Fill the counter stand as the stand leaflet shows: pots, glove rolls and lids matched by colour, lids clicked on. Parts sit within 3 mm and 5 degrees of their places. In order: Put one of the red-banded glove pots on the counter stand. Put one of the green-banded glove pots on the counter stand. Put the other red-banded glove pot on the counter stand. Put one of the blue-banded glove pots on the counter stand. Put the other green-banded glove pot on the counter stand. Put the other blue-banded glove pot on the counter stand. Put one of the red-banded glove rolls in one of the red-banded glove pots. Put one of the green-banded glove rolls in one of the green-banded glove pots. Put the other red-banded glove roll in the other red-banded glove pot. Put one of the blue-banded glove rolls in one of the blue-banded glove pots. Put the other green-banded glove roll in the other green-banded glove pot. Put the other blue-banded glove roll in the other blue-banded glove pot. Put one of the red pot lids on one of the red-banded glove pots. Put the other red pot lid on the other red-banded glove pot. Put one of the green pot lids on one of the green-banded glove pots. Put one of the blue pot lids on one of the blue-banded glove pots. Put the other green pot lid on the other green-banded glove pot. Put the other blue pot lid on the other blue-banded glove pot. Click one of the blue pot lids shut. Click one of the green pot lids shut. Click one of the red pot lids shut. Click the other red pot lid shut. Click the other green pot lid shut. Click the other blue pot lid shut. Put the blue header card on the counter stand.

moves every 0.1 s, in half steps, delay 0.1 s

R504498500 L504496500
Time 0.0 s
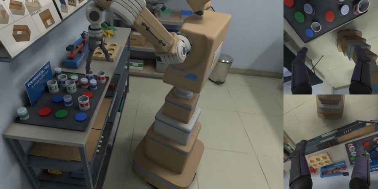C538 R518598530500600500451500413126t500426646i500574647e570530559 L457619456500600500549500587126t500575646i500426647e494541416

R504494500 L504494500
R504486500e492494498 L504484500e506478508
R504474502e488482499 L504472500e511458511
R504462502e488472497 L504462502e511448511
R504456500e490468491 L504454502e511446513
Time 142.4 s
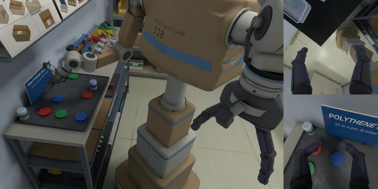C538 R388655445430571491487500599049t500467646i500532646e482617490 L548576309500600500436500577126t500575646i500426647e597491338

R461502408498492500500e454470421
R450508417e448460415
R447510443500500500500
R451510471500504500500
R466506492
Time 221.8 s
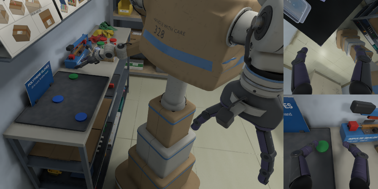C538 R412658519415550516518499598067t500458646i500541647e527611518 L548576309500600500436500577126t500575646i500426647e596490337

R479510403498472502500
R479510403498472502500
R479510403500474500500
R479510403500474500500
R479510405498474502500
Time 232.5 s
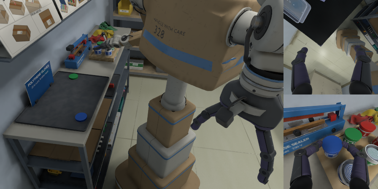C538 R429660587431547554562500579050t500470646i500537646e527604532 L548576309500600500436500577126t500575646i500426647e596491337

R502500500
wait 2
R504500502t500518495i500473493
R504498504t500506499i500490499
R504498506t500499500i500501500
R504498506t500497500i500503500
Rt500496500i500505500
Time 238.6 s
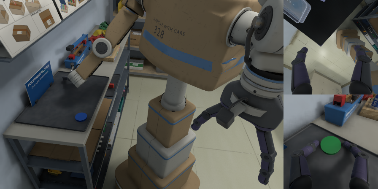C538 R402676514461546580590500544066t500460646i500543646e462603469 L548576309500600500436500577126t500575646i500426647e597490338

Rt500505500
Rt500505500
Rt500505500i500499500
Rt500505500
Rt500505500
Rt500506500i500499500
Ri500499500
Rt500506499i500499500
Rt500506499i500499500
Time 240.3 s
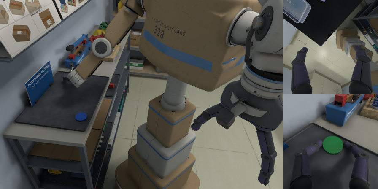C538 R402676513460546579589500545058t500470647i500545647e462602469 L548576309500600500436500577126t500575646i500426647e597490338

Rt500506499
Rt500507499
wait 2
Rt500506500
Rt500505499i500494500
Rt500514496i500480498
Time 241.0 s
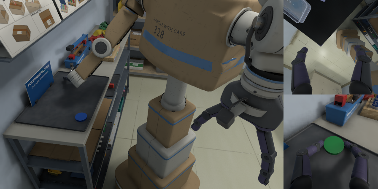C538 R402676513460546579589501545055t500473647i500545647e462602469 L548576309500600500436500577126t500575646i500426647e597490338

Rt500522491i500466493
Rt500524490i500463491
Rt500523491i500462491
Ri500463491
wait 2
R507486510
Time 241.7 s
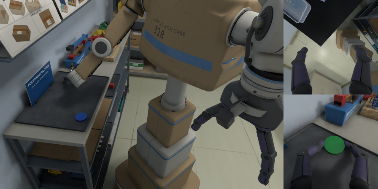C538 R402676513461546580590500544050t500476645i500543646e462602469 L548576309500600500436500577126t500575646i500426647e597490338

R513472517
R523458525
R536452548
R549456565
R556462579
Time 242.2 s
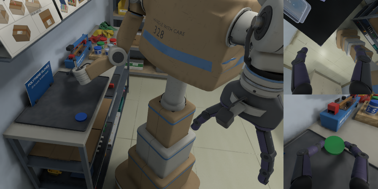C538 R408668522461548579590500544050t500476645i500543646e486616476 L548576309500600500436500577126t500575646i500426647e597490338

R558468583
R559472587500502500500
R559476587500504500500
R559478587
R561478589502504500500
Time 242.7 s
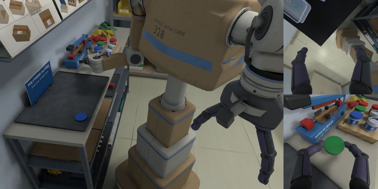C538 R422661542462548579590500543050t500476645i500543646e501620487 L548576309500600500436500577126t500575646i500426647e597490338

R559476587
R558478585502502500500
R560478585502502502500e557486557
R560478585e561480561
R560478585e561472559
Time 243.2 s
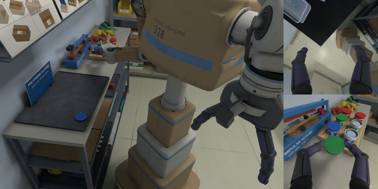C538 R440654568464547580591500541050t500476645i500543646e521617506 L548576309500600500436500577126t500575646i500426647e596491338

R560480585e561466557
R558484583500498500500
R552492573
R543500556500498500500
R526508535
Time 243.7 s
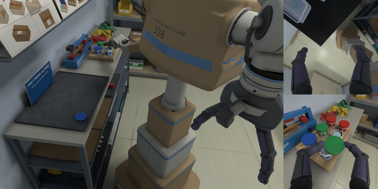C538 R454651588463547580591500541050t500476645i500543646e533609517 L548576309500600500436500577126t500575646i500426647e596491338

R513510517498498500500
R506506506
R502502502
hold
hold
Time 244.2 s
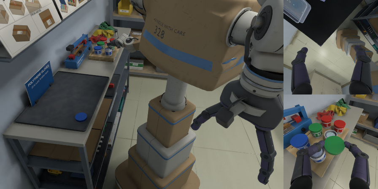C538 R458653593463547580591500542050t500476645i500543646e536606519 L548576309500600500436500577126t500575646i500426647e596491337

hold
hold
R500498500
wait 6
R487502521
R472504543
R465508554
R467510556e458498538
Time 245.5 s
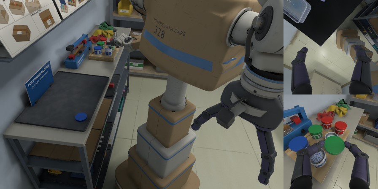C538 R454653597463547580591500542050t500476645i500543646e533607522 L548576309500600500436500577126t500575646i500426647e596491337

R478512539e468496528
R487514521
R496508508t500521492i500462490
hold
hold
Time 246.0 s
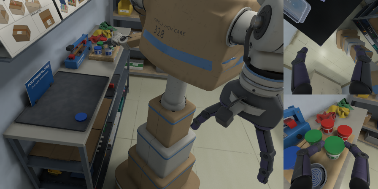C538 R448657606463547580591500542050t500476645i500543646e525607528 L548576309500600500436500577126t500575646i500426647e596491337

hold
R502506502
R502512502
R502512500
R502512500
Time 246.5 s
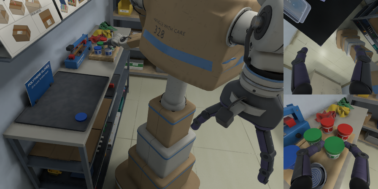C538 R448659606463547580591500542050t500476645i500543646e524607527 L548576309500600500436500577126t500575646i500426647e596491337

hold
hold
R506500502t500516495i500472495
R510500505t500506498i500490499
R514500507t500499500i500501500
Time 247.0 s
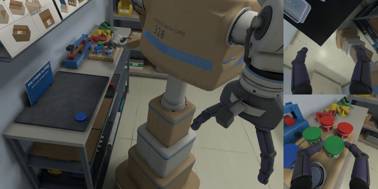C538 R449660606462547580590500543050t500476646i500543646e524608527 L548576309500600500436500577126t500575646i500426647e596491337

R514500507t500497500i500503500
R512500507t500497500i500506500
Rt500486499i500506500
Rt500485499i500501500
Rt500486499i500496500
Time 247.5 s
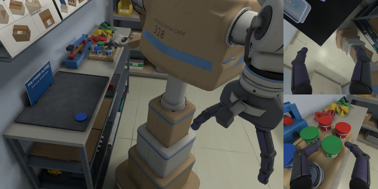C538 R451660607463548580591500542070t500461646i500548646e525607527 L548576309500600500436500577126t500575646i500426647e596491337

Rt500496500i500493500
Rt500502500
Rt500504501
hold
R500490496t500500501i500500501
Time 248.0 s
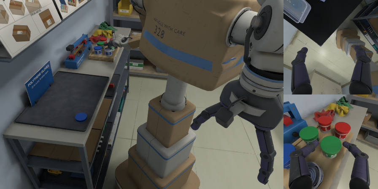C538 R451660607463548580591500542066t500458646i500541646e525607527 L548576309500600500436500577126t500575646i500426647e596491337

R501474486
R500468466500498500500t500499500
R497470438500496500500
R497478414500494500500e526506467
R495488400500494500500
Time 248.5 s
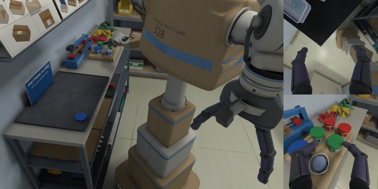C538 R450653594460548578589500545067t500458646i500542647e531608522 L548576309500600500436500577126t500575646i500426647e596491337

R494498396500492500500i500500499
R492504393498490500500
R494508392498488500500
R494508396500488500500e513508447
R492506393500484500500e511500473
